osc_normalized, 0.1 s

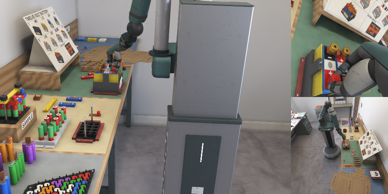R 307 386 947, -1 -1 -100, 56 83 -1, 6, tips 16 31 124, 16 60 125, 7 45 62. Base. Camera -1255 207 1431, 93 1 -37, 3 -100 4

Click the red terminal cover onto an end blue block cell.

[0.000, 0.000, 0.000, 0.000, 0.000, 0.000, 1.00, 0.000, 0.000, 0.000, 0.000, 0.000, 0.000, 0.000, 0.000, 0.000, 0.000, 0.000, 0.000]
